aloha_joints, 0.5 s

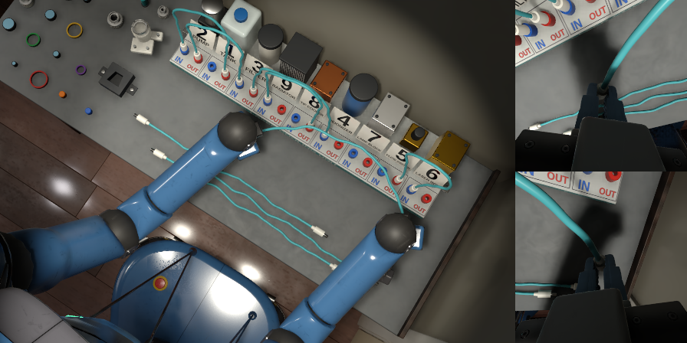R joints 11 8 103 -11 -99 -37, 507 -343 128, 16 -22 -96, 37 -89 27, 12. L joints -21 14 97 -6 -104 -18, 516 75 127, 15 6 -99, -59 -80 -14, 12. Torso joints 731. Base. Camera 274 -115 1497, 14 9 -99, 52 -86 0
[-0.365, 0.237, 1.691, -0.112, -1.812, -0.310, 0.13, 0.199, 0.144, 1.799, -0.188, -1.733, -0.647, 0.13, 0.731, 0.000, 0.000, 0.000]

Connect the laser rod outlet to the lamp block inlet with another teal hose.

[-0.458, 0.224, 1.765, 0.000, -1.533, 0.162, 0.00, 0.268, 0.112, 1.912, -0.014, -1.564, -0.165, 0.00, 0.731, 0.000, 0.000, 0.000]
